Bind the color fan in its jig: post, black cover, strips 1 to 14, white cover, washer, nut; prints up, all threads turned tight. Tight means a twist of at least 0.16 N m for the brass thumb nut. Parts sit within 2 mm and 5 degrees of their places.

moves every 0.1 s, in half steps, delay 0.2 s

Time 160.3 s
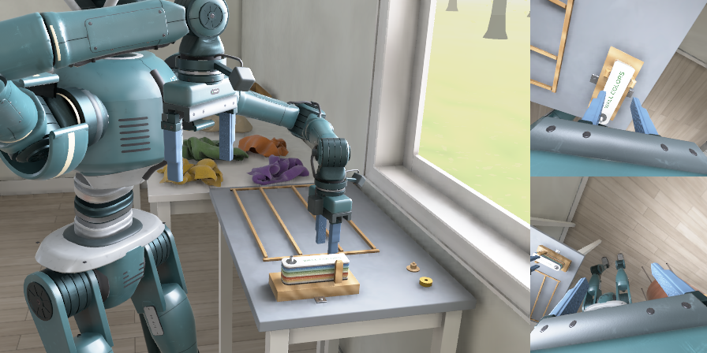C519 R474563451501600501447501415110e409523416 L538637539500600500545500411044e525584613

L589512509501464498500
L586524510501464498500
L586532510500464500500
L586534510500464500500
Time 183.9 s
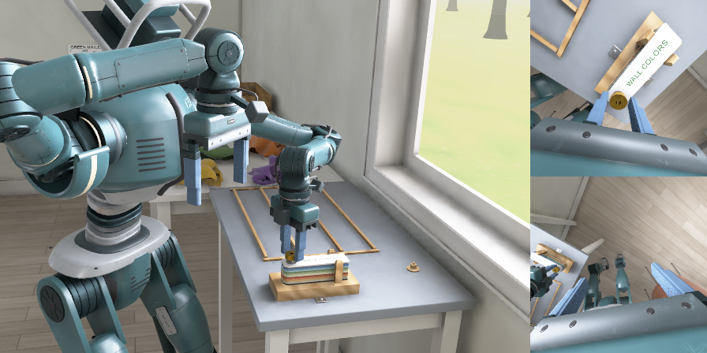C519 R479576462501600501447501415110e414536427 L515643537500600500562500421036e536599608

hold
L500500500
hold
L500500500500508500500
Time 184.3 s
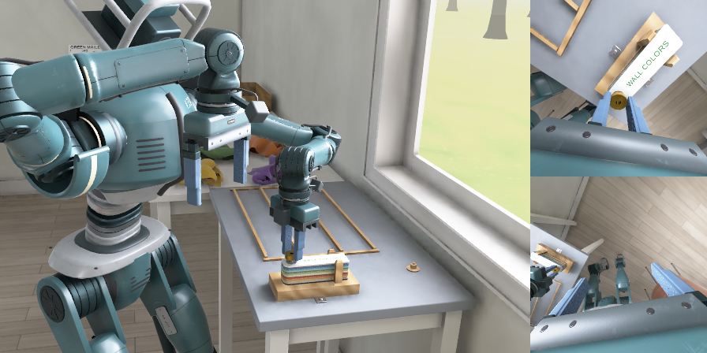C519 R479576462501600501447501415110e414536427 L515643537500600500562500421027e536599608

L500500500500544500492
L500500500500584500500
L500500500500604500500
L499500502500606500500e506480501
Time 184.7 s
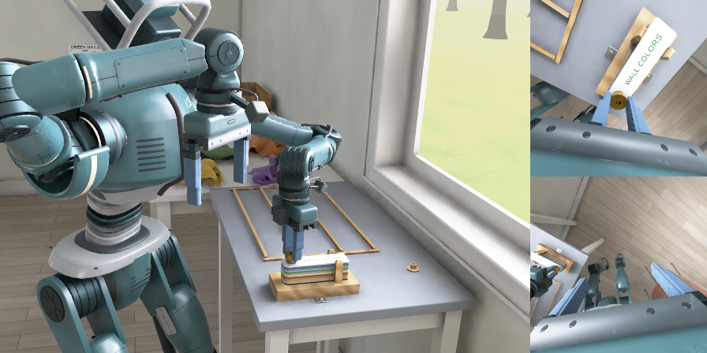C519 R479576462501600501447501415110e414536427 L515643537500600500535500406027e536597608

L499502502500606500500
L499502502500608500500
L499502502503608499500
L499502502503608499500
